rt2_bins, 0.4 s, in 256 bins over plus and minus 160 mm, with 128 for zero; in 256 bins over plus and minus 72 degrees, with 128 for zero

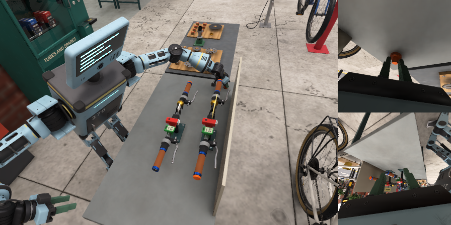R 429 -432 228, 20 70 -69, -96 1 -27, 49. L 508 780 26, 22 45 -87, -91 42 -1, 21. Base. Camera 939 -387 987, -46 52 -72, 79 61 -6

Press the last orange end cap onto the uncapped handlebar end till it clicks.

0 129 133 130 128 128 128 142 128 127 131 128 128 128 255 128 128 128
